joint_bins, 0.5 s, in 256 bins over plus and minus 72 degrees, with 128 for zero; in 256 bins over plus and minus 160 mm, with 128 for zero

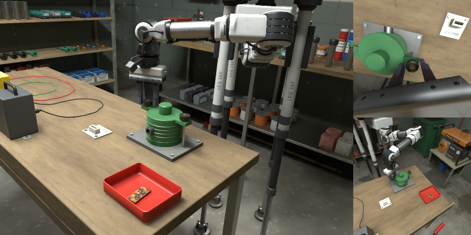R joints -17 110 91 108 70 83 -93, 610 -290 121, -1 0 -100, 7 -100 0, 41. Torso joints 619. Base. Camera 1417 101 455, -86 -31 -40, -36 93 5

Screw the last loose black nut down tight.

128 128 128 128 128 128 127 1 128 128 128 128
